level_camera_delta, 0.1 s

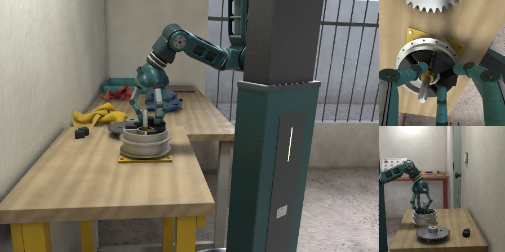R -101 237 949, 4 100 -5, 99 -4 -11, 49, tips 0 -36 153, 27 16 151, -27 15 152. Base. Camera 346, 1 27 96, 100 -3 0

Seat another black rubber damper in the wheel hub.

R504491504504501498497t500503500i500500501m502499499 B500500500
